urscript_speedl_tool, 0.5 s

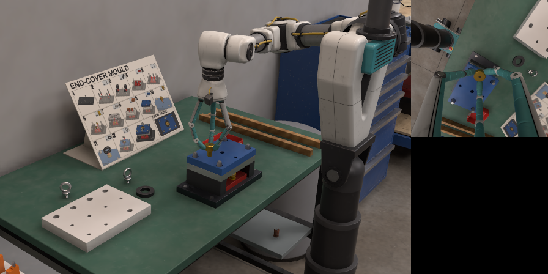R 32 707 1470, -1 100 0, -80 -1 61, 24, tips 0 -18 199, 16 9 199, -17 10 199. Base. Camera 1735, 1 42 91, 100 -3 0

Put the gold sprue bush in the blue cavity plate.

speedl(in_tool([-0.148, 0.039, 0.044, 0.00, 0.00, 0.00]), a=5)
rq_move(241)
set_thumb([0.000, 0.000, 0.000])
set_index([0.000, 0.000, 0.000])
set_middle([0.000, 0.000, 0.000])
set_base([0.000, 0.000, 0.000])
